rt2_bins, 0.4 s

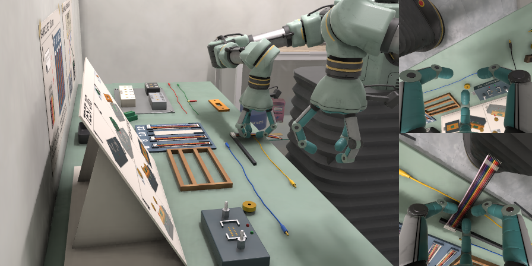R 360 -40 8, 4 -6 -100, 0 100 -6, 26, tips 0 -24 133, 16 11 131, -16 11 132. L 367 408 139, 0 0 -100, -6 100 0, 49, tips 0 32 133, 28 -16 133, -28 -17 134. Base. Camera 767 1077 446, -21 -92 -35, -98 21 3

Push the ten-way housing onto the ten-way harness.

0 132 121 152 128 98 130 234 128 128 128 128 128 128 128 128 128 128 128 128 128 128 128 167 128 128 128 128 128 128 128 128 128 128 128 128
